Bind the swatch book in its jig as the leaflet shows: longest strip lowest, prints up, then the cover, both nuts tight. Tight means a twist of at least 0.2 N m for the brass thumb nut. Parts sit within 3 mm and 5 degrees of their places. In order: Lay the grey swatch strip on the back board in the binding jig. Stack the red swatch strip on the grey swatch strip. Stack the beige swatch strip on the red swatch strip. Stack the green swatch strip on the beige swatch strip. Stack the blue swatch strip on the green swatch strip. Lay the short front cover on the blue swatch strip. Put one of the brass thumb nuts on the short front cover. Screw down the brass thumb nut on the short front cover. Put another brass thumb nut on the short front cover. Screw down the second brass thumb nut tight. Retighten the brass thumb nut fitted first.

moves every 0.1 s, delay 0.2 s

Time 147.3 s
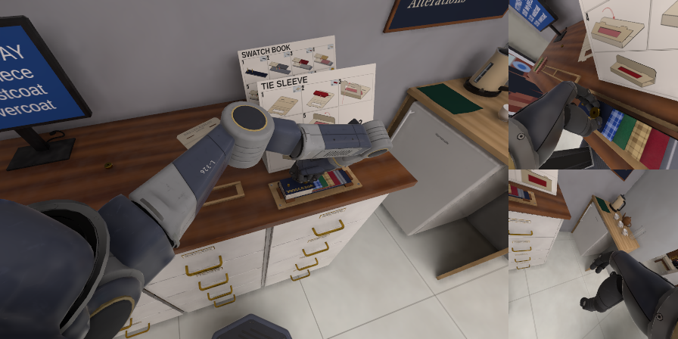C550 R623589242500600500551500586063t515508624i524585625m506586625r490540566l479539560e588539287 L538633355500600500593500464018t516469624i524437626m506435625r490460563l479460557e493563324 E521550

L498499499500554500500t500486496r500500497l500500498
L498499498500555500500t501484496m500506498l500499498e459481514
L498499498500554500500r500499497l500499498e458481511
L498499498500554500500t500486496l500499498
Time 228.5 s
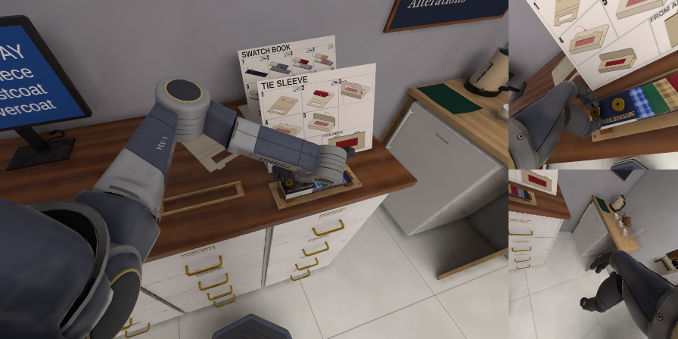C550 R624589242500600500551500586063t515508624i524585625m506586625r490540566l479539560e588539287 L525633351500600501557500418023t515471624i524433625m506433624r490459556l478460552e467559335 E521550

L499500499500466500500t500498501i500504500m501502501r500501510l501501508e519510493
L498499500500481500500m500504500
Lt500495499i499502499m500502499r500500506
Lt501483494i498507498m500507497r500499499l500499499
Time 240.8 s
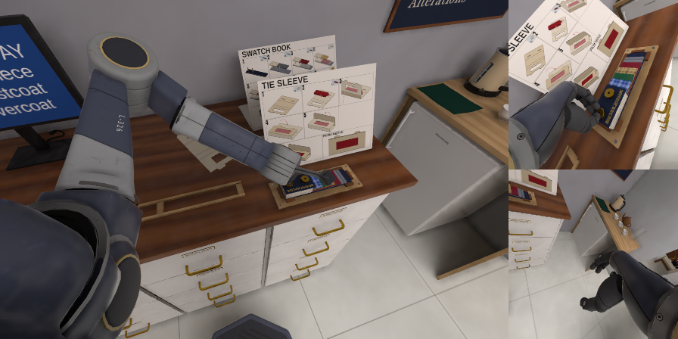C550 R624588242500600500551500586063t515508624i524585625m506586625r490540566l479539560e588539287 L524629350502600505472506404000t516457621i523442624m506443623r490460564l479461558e448541334 E521550

L500501498500474500500t499512504i501498501m501496502r500500502
L499505498500487501500r500500501l500500501
L499508499m500499501
L498510500
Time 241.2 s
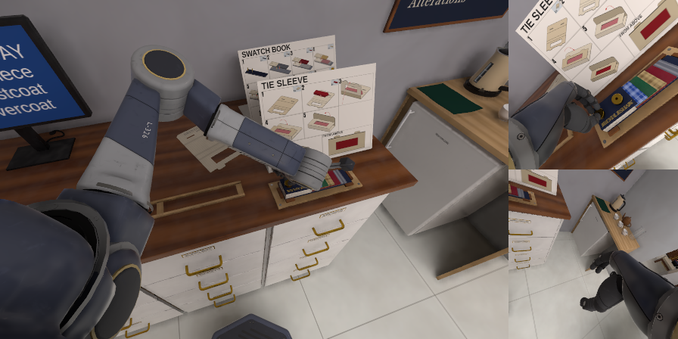C550 R624589242500600500551500586063t515508624i524585625m506586625r490540566l479539560e588539287 L525629350500600505518505402005t515462623i524441625m506442624r490460565l478461559e460546335 E521550

L498512499
L498515498499501500500e504505500
L498517498498508500500i501497502
L498517498497522501500m500497502
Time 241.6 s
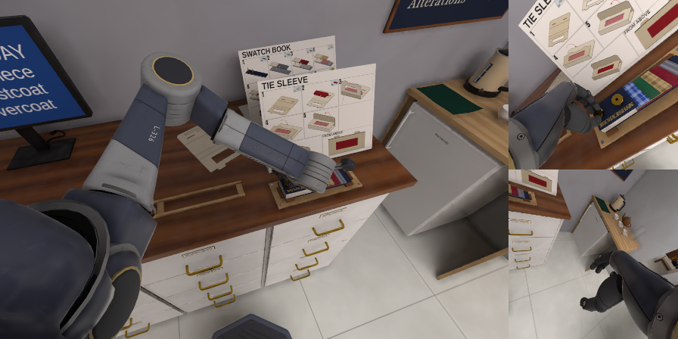C550 R624589243500600500551500586063t515508624i524585625m506586625r490540566l479539560e589539288 L525631351499600507521507402008t515466624i523443624m506443624r490460566l478461560e462548336 E521550

L498517498497531501500t500499500i501496502e476496501
L498517497497534501500m501496503e473495500
L498517497497535501500i502495503m501495503e471496499
L499517497497535502500t496498500i502495503e473496498
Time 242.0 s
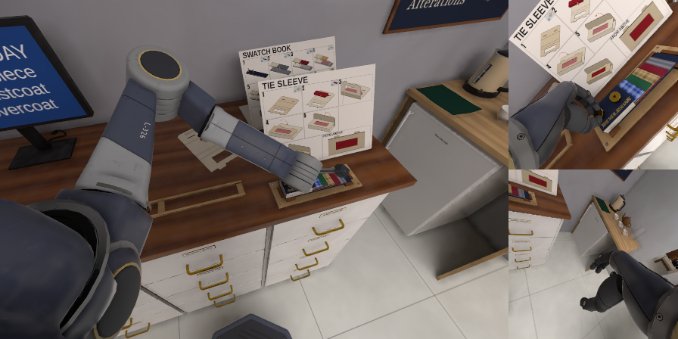C550 R624589243500600500551500586063t515508624i524585625m506586625r490540566l479539560e589539289 L525631353501600508495508400008t517467625i523444624m506443624r490460566l478461560e457544337 E521550

L499517496498535502500t494499500i503494503e477496497
L499518495498535502500t493499500i503493502m500495502e483494496
L499518495498528502500t492500500m500497501
L497517499499514501500t493503501m500502499
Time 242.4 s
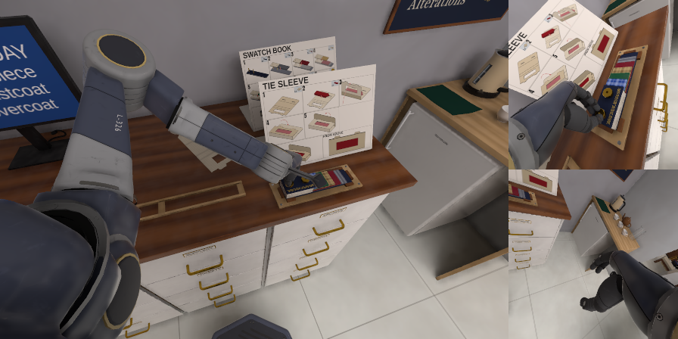C550 R624589243500600500551500586063t515508624i524585625m506586625r490540566l479539560e589539289 L525631353504600507448508415007t520465624i522443626m507441626r490460566l478461560e445539335 E521550

Lt493504501i500500499m500504498
L498516501499502501500t493505501i499502499m500505498
Lt492506501i499504499m500506498
Lt492506501i499503499m500507497
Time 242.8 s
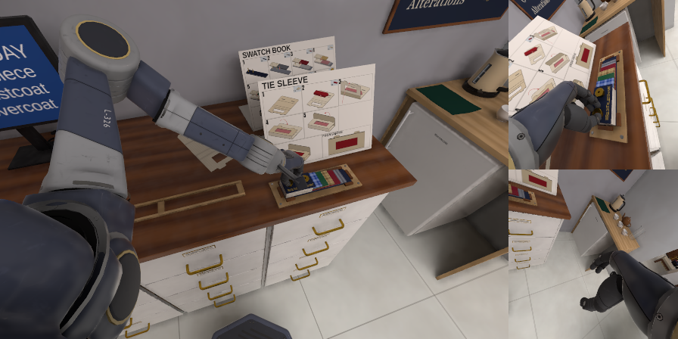C550 R624589243500600500551500586063t515508624i524585625m506586625r490540566l479539560e589539289 L525631352505600505429507429010t517461623i525437627m506436627r490460566l478461560e442534333 E521550

L496515500t497502501i499504499m500505498
L496512500t499496499i499505498m500506497r500500498l501500498
L496507500t500492498i499506498m500508497r500500497
L496501500t500491497l501500497e492507501
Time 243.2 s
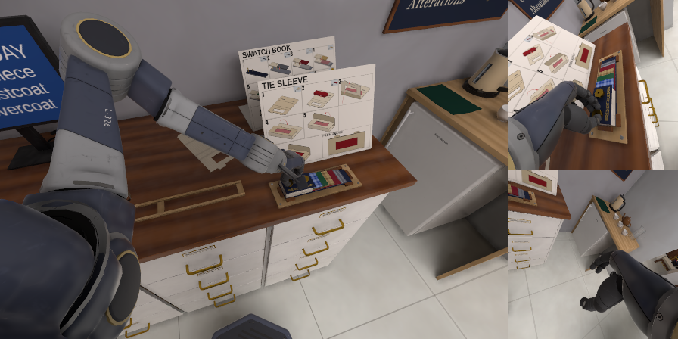C550 R624589243500600500551500586063t515508624i524585625m506586625r490540566l479539560e588539289 L525631352504600504429506430009t516463623i524441626m506437626r490460566l478461560e442534333 E521550

L497497500t499492498l501500499e490507501
L497494500t499498499i499501499m500505497r500500501l500500501
L496494499t498504500i500497500m500502498r500500502
Lt498505501i500495501m500500499l500500502
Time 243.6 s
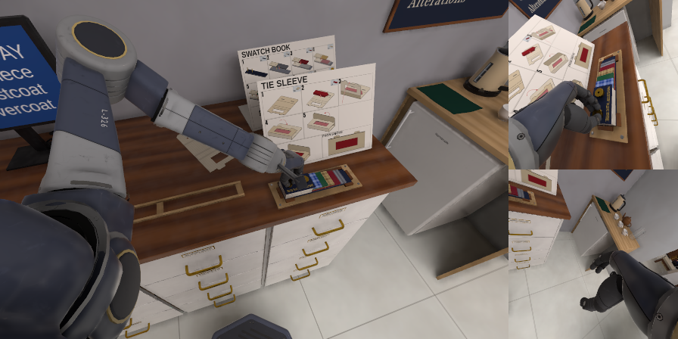C550 R624589243500600499551500586063t515508624i524585625m506586625r490540566l479539560e588539287 L525631350504600503429505430008t517463623i524442625m506437626r490460563l479461557e439535331 E521550

L499498498r500500502
hold
Li500499500
hold
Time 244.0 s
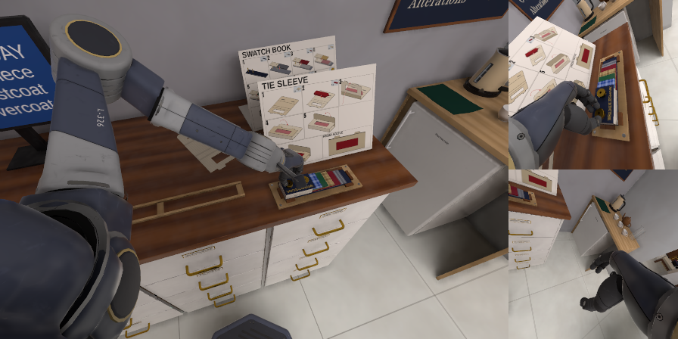C550 R624589242500600500551500586063t515508624i524585625m506586625r490540566l479539560e589539287 L524629350504600504428506430014t515467624i524438626m506438625r490460565l479461559e439534331 E521550

hold
L499501499
hold
hold
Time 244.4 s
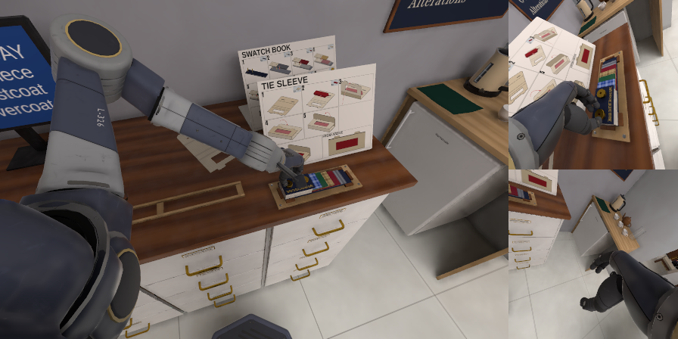C550 R624589242500600500551500586063t515508624i524585625m506586625r490540566l479539560e588539287 L524629350504600504428506430016t515469625i524438626m506438625r490460566l479461559e439534331 E521550

hold
L499500498500486500500t500497499i500502499
L499500498500472500500t501490498i499505499m500503499r500500499l500500499e513516507
L500499497500467500500t500497499i500501500m500501500r499500500l500500501
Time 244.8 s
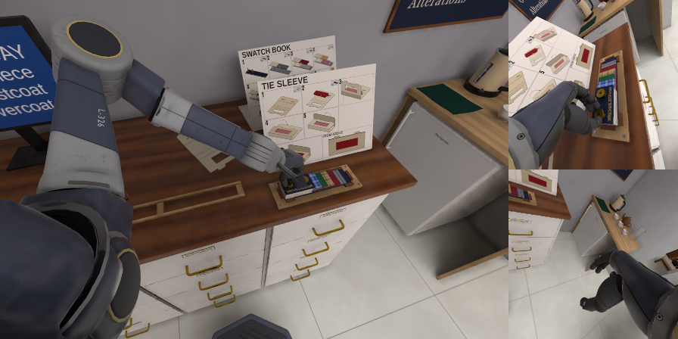C550 R624589242500600500551500586063t515508624i524585625m506586625r490540566l479539560e589539287 L524630351503600504430506429016t515468625i524438626m506437625r490460566l479461559e439534331 E521550

L501499498500467500500t501492498i499503499m500504499r500500498l500500499e529511506
L501500498500467500500t500503501i500500501m500502501r500500501l500500501
L501500498500467500500t500498500i500502500m500501500r500499500l500500499e535511503
L500500499500466500500t501492497i500505498m500504498r500499498l500500498
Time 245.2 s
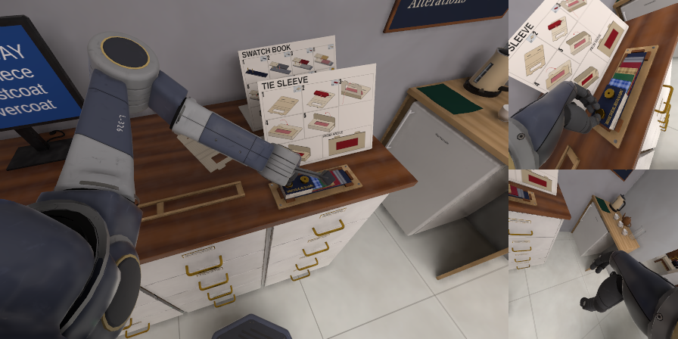C550 R624589242500600500551500586063t515508624i524585625m506586625r490540566l479539560e589539287 L524629350502600505472505404005t516461623i523441625m506440624r490460565l479461559e447540334 E521550

L500500499500469500500t499503501i501500500m500500501r500500501l500500501
L499503499500481501500m500499501r500501501
L499507499l501500501e510506500
L498509499e505504500
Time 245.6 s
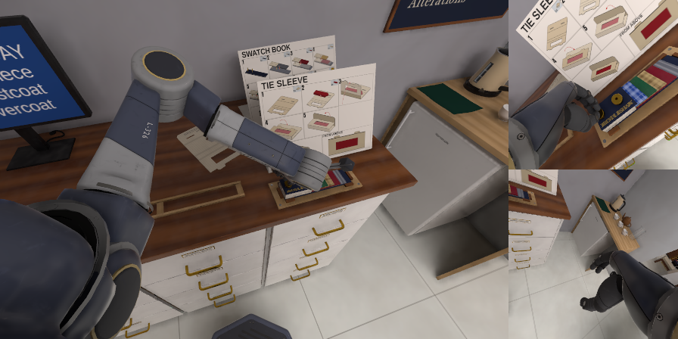C550 R624589242500600500551500586063t515508624i524585625m506586625r490540566l479539560e588539287 L525630350500600505518505402002t516460623i524443624m506442625r490460565l478461559e459545335 E521550

L498511499t500501500e504505500
L498514498i500498501
L498517498498503500500t501501500
L498518498498514501500i500497501m500498501
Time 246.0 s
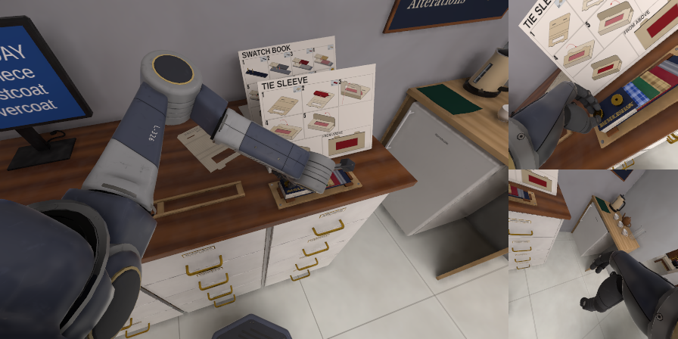C550 R624589243500600500551500586063t515508624i524585625m506586625r490540566l479539560e589539288 L525631351499600507521507402007t514465624i524443625m506442624r490460566l479461559e463547336 E521550

L498518498497527501500e481497501
L497517498497533501500i501496502m500497502
L497517498497535501500t499500500i501496501
L498518498497535501500t497496499i501499500m500500501r500500499e473496498
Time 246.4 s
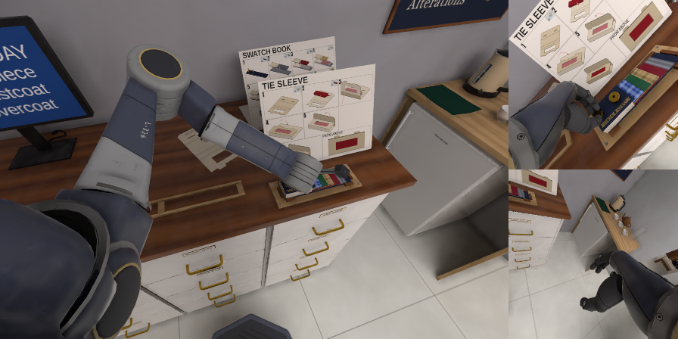C550 R624589243500600500551500586063t515508624i524585625m506586625r490540566l479539560e589539289 L525631352501600508495508400008t517466624i522442624m506443624r490460566l479461559e458545337 E521550

L498518497498535502500t496491497i501502499m500502499r500500497l500500497e477494497
L498517497498535502500t496490497i500503499m500502499e478497497
L498517498498532502500t495488496i500505499m500503499r500500497e484496497
L497517498498521501500t494486496i500506499m500503499r500500497l501499498e493498498
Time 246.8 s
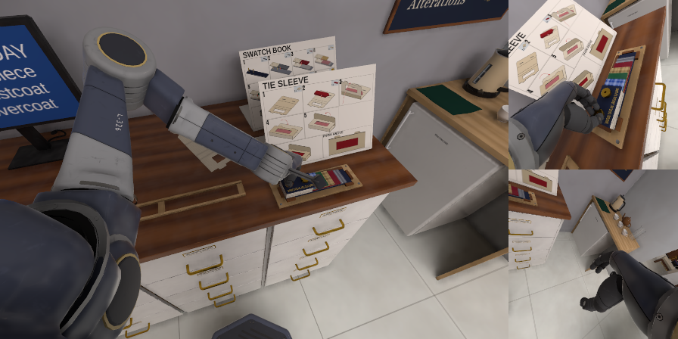C550 R624589243500600500551500586063t515508624i524585625m506586625r490540566l479539560e589539289 L525631352503600507448507415006t522464623i522441624m506445624r490460564l479461558e446539335 E521550

L496515501t496487496i500507498l501499498e497505501
Lr500500497l501499498
Lt496490497i499505499r500500497l500500498
Lt495492497i499504499m500499501l500500498
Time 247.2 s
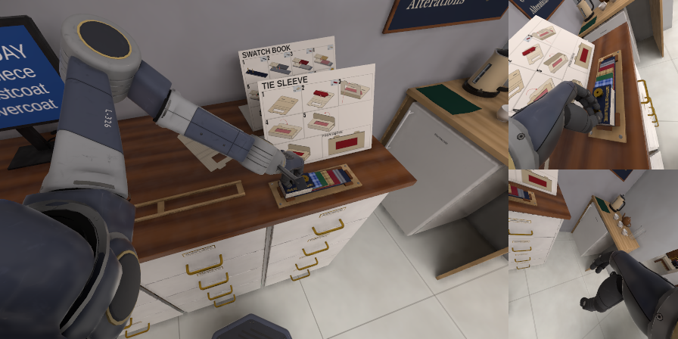C550 R624589243500600500551500586063t515508624i524585625m506586625r490540566l479539560e588539289 L525632351505600504429506430001t521461623i524442624m506448621r490460561l479460555e442534333 E521550

L496512502t496493498i499503499m500498502r500499498l500500498
L496508502t496495498
L496502502t496495499m500497503r500499499l500499499e495504500
L496497502i499502500e492505500
L496494502t495498500i500501500m501495503r500500501l500500501e494501499
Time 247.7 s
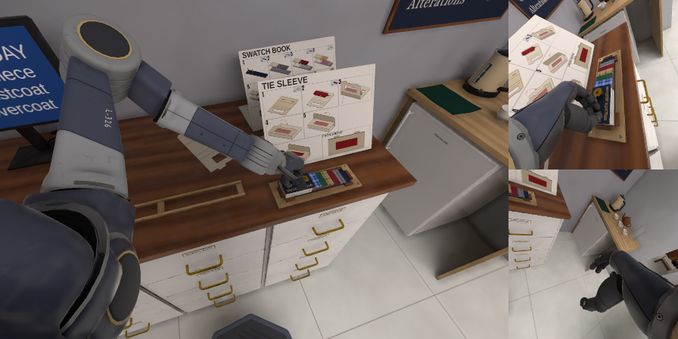C550 R624589243500600500551500586063t515508624i524585625m506586625r490540566l479539560e588539289 L525632351505600504429506430001t521461623i523442624m506448621r490460558l479460552e442534333 E521550

L496493501t495504500i500498500m501493502r500502503l501501504
Lt496508502i500496501m501493502r499500505l501502506
Li500496501m500495501r500500505l500501505
Lt499505501r500500503l500501504
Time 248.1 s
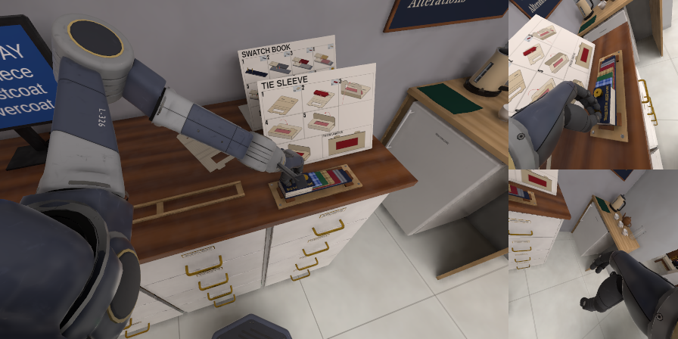C550 R624588243500600499551500586063t515508624i524585625m506586625r490540566l479539560e588539287 L524630350504600503429505430003t517461623i524441625m506443624r491460559l479460553e439534331 E521550

Lr500500502l500500502
L500499499m500499500r500500502
L500497499500498500500
L501496499500494500500r500500502
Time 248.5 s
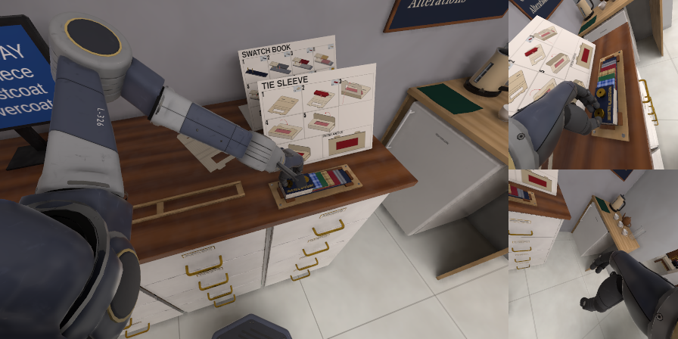C550 R624588242500600500551500586063t515508624i524585625m506586625r490540566l479539560e588539287 L524629350504600504429505430015t515468624i523437626m506438625r490460564l479461559e439533331 E521550

L502497499500488500500
L503499500500482500500
L505500501501475500500e522512507
L507500501501469500500e533512507
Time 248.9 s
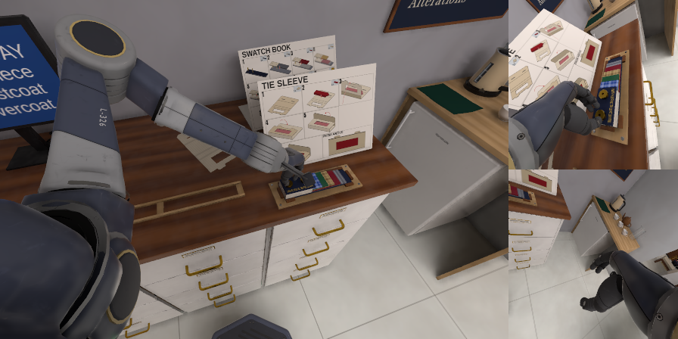C550 R624588242500600500551500586063t515508624i524585625m506586625r490540566l479539560e589539287 L525628351503600504439505421016t515469624i523437626m506437625r490460566l479461559e440534331 E521550

L509499502500463500500e542512505
L510500502500459500500e546514503
L510500502500458500500e548517500
L509500501500458501500e546518497
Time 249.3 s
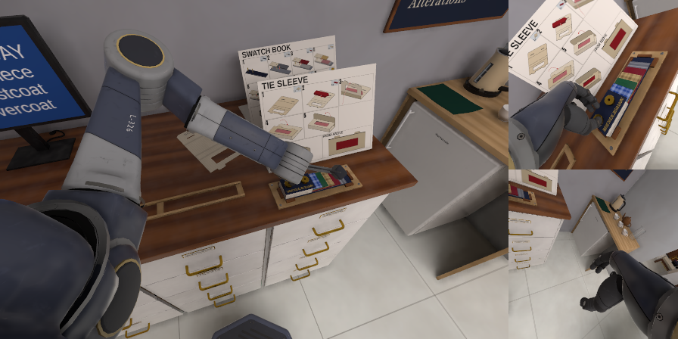C550 R624589242500600500551500586063t515508624i524585625m506586625r490540566l479539560e588539287 L528628352501600505484505401016t515469624i523437626m506437625r490460566l479461559e453539334 E521550

L509499501500459501500e546517493
L509500502500459500500e543520491
L509500503500458500500e539522489
L508500502500459500500e540520486
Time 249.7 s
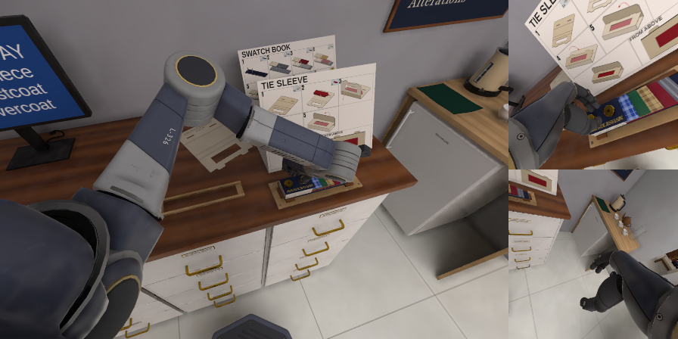C550 R624588242500600500551500586063t515508624i524585625m506586625r490540566l479539560e588539287 L533628353498600505545505411016t515469624i523437626m506437625r490460566l479461559e472546333 E521550

L507500502500462500500
L506499502500466500500
L504499502500473500500
L503500501501479500500
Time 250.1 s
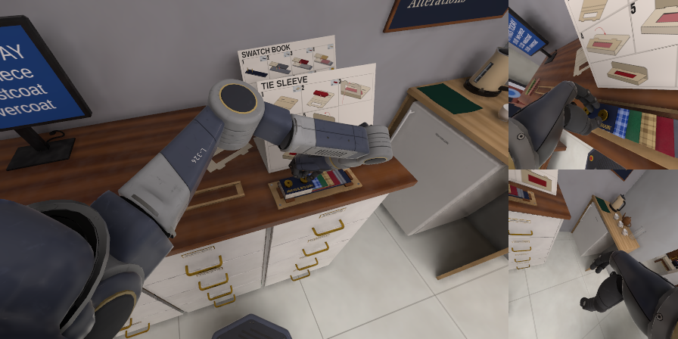C550 R623589242500600500551500586063t515508624i524585625m506586625r490540566l479539560e588539287 L536628354496600502588505453016t515469624i523437626m506437625r490460566l479461559e488555327 E521550

L501502501501486500500
L500503500500492500500
L499502500500496500500
hold
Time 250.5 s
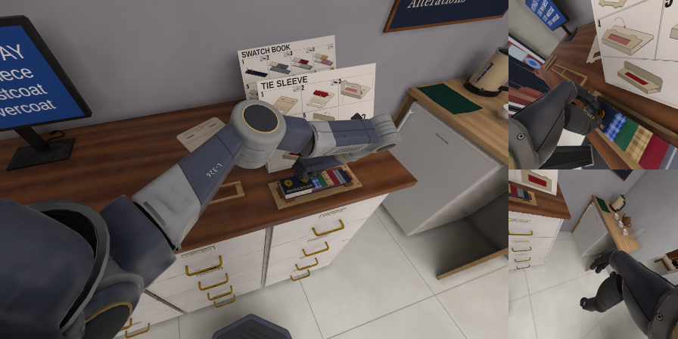C550 R623589242500600500551500586063t515508624i524585625m506586625r490540566l479539560e588539287 L538629355495600501598506479016t515469624i523437626m506437625r490460566l479461559e497560322 E521550

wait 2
L498499499
hold
L498498499
hold
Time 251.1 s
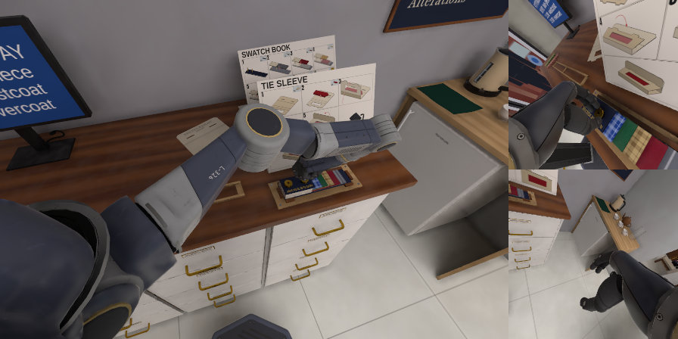C550 R623589242500600500551500586063t515508624i524585625m506586625r490540566l479539560e588539287 L538629355494600501598506481016t515469624i523437626m506437625r490460566l479461559e499562321 E521550

hold
hold
L497500499t500497499i500502499m500501499
L497500498t501490497i499506498m500505498r500499498l500500499
Lt500497499i500502499m500501499r500499500l500500501
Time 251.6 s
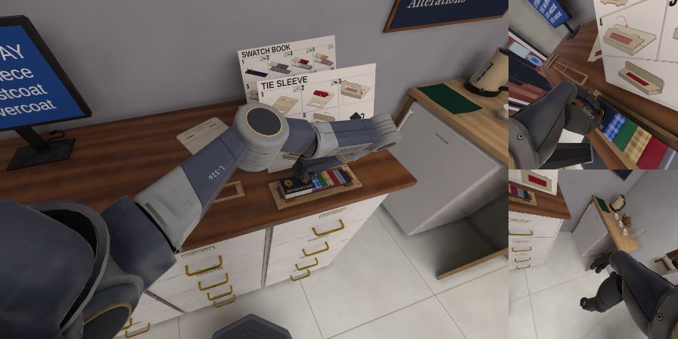C550 R623589242500600500551500586063t515508624i524585625m506586625r490540566l479539560e588539287 L538629355494600501598506481016t515468624i523437626m506437625r490460566l479461559e498561321 E521550

Lt501490498i499505499m500504499r500500498l500500499
Lt502484494i499508497m499507497r500500497l500500497
Lt502480492i499510497m499509496l501500497
Lt499509503i501496502m500498502r500500502l500500502
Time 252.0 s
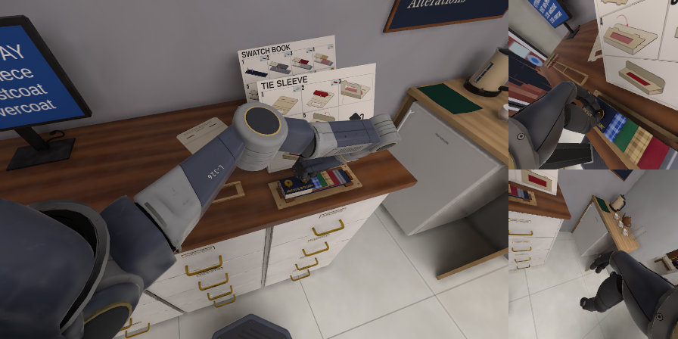C550 R623589242500600500551500586063t515508624i524585625m506586625r490540566l479539560e588539287 L538629355494600501598506481002t516459622i523443624m506441624r490460565l479461559e498561321 E521550

L498500499t499509504i501496502r500500502l500500502
L498503499t499512504r500500502
L498506499r500500501l500500501
L498509499
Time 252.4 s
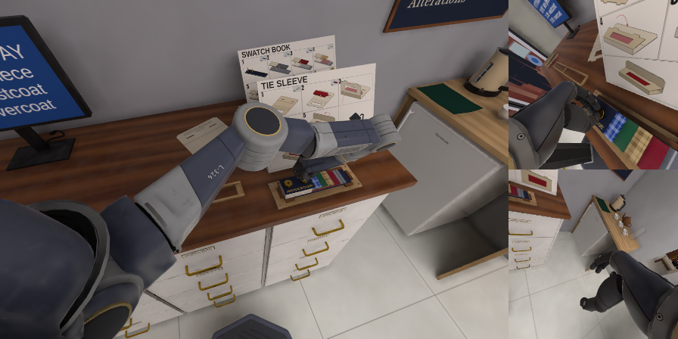C550 R623589242500600500551500586063t515508624i524585625m506586625r490540566l479539560e588539287 L538629355494600501598506481004t515461623i524442625m506442625r490460565l479461559e498561321 E521550

L498510499
L499513499
L499516499499503499500
L499517498498514499500i500498501m500498501e493498506
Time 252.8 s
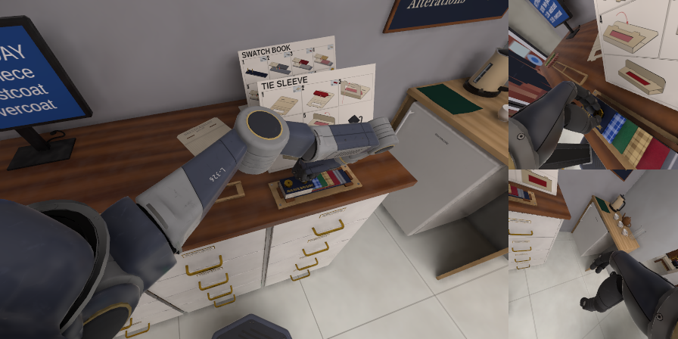C550 R624589243500600500551500586063t515508624i524585625m506586625r490540566l479539560e588539288 L538631356494600502598506482008t515466624i523443624m506442624r490460566l478461560e499563321 E521550

L500516498498526499500i500497502m501497502e483493513
L499516498498532499500t501499500i501497502e478495516
L499516498497533499500i501496502e476494515
L499516498497533499500m500496503e479493513
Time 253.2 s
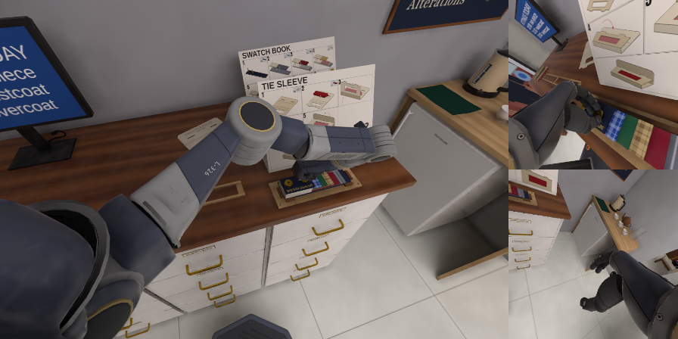C550 R624589243500600500551500586063t515508624i524585625m506586625r490540566l479539560e588539289 L538631356494600505590507458008t515466624i523443624m506443624r490460566l478461560e496560325 E521550

L499516497497533500500i501495502e478492511
L499517498497533500500m500495503e478492510
L499517498497533500500i502495502e475494510
L498516497497533500500i502494502m501494503e475493509
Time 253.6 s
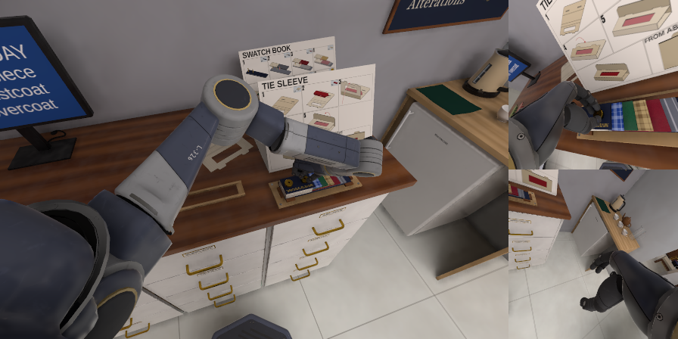C550 R624589243500600500551500586063t515508624i524585625m506586625r490540566l479539560e588539289 L538631356496600507560508420008t515466624i523443625m506443624r490460566l478461560e486554330 E521550

L498516498497533500500t501499500i502494502
L498517498497533500500i502493503m501493504
L498516498498533501500e474496506
L498516498497533501500m500492504e473496505
